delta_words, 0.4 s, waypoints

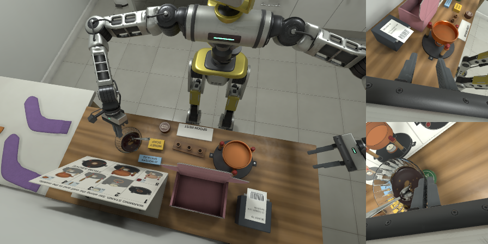R -340 774 286, -6 88 -47, -85 20 49, 4. L 412 661 137, -80 59 -9, -11 0 99, 38. Base. Camera 889, -6 91 40, 100 6 0

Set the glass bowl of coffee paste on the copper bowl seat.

R right 145 up 29 near 34 tipnear 1 ccw 13 tipright 1 close 4 L right 0 B500500500
